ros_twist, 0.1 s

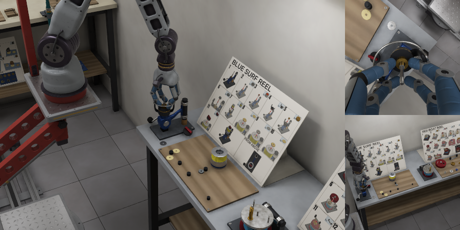R 566 -218 120, 0 0 -100, -61 80 0, 20, tips 19 -18 147, 18 18 146, -18 10 147, -18 -10 147. Base. Camera -119 -1538 1105, 39 72 -58, 88 -47 1

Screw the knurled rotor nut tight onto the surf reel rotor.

twist: {linear: {x: 0.000, y: 0.000, z: 0.000}, angular: {x: -0.01, y: 0.00, z: -0.23}}
gripper: {position: 0.019}
thumb: {thumb_x: 0.000, thumb_y: 0.000, thumb_z: 0.000}
index: {index_x: 0.000, index_y: 0.000, index_z: 0.000}
middle: {middle_x: 0.000, middle_y: -0.014, middle_z: 0.001}
ring: {ring_x: 0.000, ring_y: 0.014, ring_z: 0.001}
cmd_vel: {linear: {x: 0.000, y: 0.000}, angular: {z: 0.00}}
